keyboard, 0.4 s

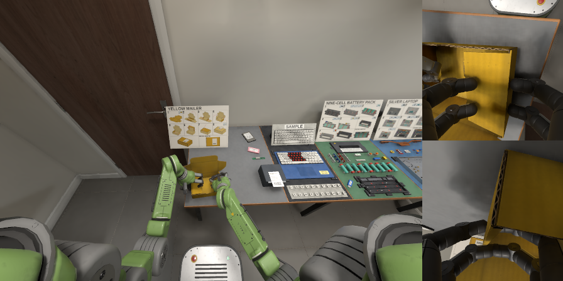R 44 773 388, -8 68 72, -94 19 -28, 4, tips 16 -12 132, 18 8 129, -18 5 130, -18 -5 130. L -92 770 341, 33 94 5, -93 34 -14, 38, tips 19 28 131, 18 -26 130, -18 -27 130, -18 27 130. Base. Camera 814, 0 75 66, 100 0 0

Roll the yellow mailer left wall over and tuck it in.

R> x4 L> a5 f23 s2 k2 j10 x2 thumb 0 5 0 index 0 -1 0 middle 0 6 0 ring 0 2 0
